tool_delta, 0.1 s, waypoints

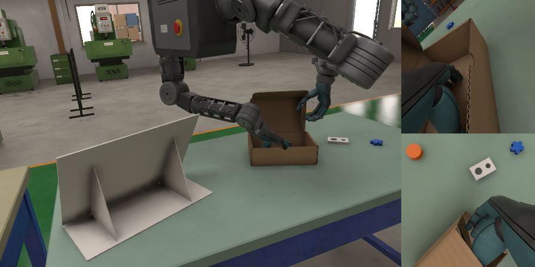R 379 348 1112, -75 66 5, 66 73 17, 37, tips 17 23 124, 19 79 126, 4 72 125, -12 73 121. L 250 516 1050, -2 100 6, -96 0 -29, 96, tips 13 24 116, 19 -120 115, 4 -126 114, -13 -120 114. Base. Camera 521, -2 35 94, 100 7 0

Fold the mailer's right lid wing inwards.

R498495505504500486487t498498500i502489499m500501500r500500500 L495510519495498501500t502492504i502507504m500510505r500500500 B500500500
